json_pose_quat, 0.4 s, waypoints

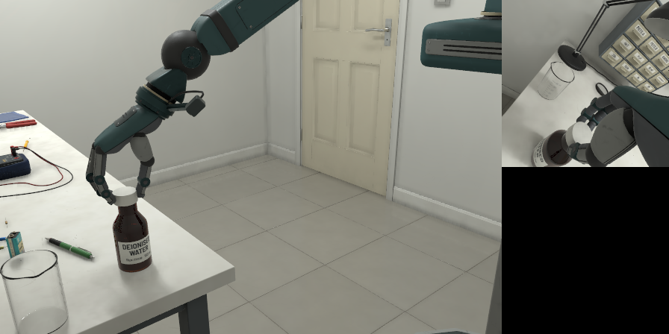R 263 758 134, 1 3 -100, 28 96 3, 29, tips 15 25 124, 24 69 125, 5 68 125. Camera -405 991 417, 76 -55 -34, -60 -80 -4
{"arm": {"position": [0.263, 0.758, 0.134], "rotation": [0.002, 0.141, 0.990, 0.015], "gripper": 0.029, "thumb": [0.015, 0.025, 0.124], "index": [0.024, 0.069, 0.125], "middle": [0.005, 0.068, 0.125]}}

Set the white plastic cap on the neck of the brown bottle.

{"arm": {"position": [0.264, 0.757, 0.132], "gripper": 0.014, "thumb": [0.018, 0.060, 0.110], "index": [0.021, 0.050, 0.119], "middle": [0.005, 0.050, 0.118]}}
